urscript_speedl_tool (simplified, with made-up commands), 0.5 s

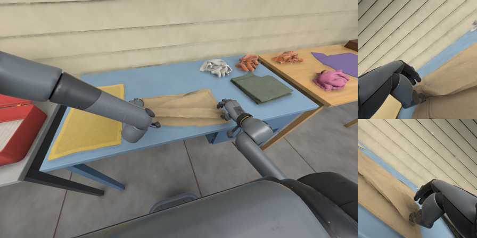R 226 469 423, -14 82 56, -20 -57 79, 34, tips 17 21 123, 26 72 125, 6 72 125, -15 73 122. L -199 468 434, -15 81 56, 21 58 -78, 34, tips 17 -21 124, 26 -70 125, 6 -73 125, -15 -71 122. Base. Head -14 52. Camera 1331, 0 78 62, 100 0 0

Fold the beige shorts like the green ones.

right: speedl(in_tool([0.001, 0.000, -0.012, 0.10, 0.01, 0.00]), a=5)
right: rq_move(158)
right: set_thumb([0.000, 0.003, 0.000])
right: set_index([-0.001, -0.003, 0.000])
right: set_middle([0.000, 0.000, 0.000])
right: set_ring([0.000, 0.000, 0.000])
left: speedl(in_tool([0.000, 0.001, -0.012, -0.09, -0.01, 0.00]), a=5)
left: rq_move(158)
left: set_thumb([0.000, -0.004, 0.000])
left: set_index([-0.001, 0.001, 0.002])
left: set_middle([0.000, 0.002, 0.001])
left: set_ring([0.000, 0.000, 0.000])
set_base([0.000, 0.000, 0.000])
set_head([0.00, 0.00])
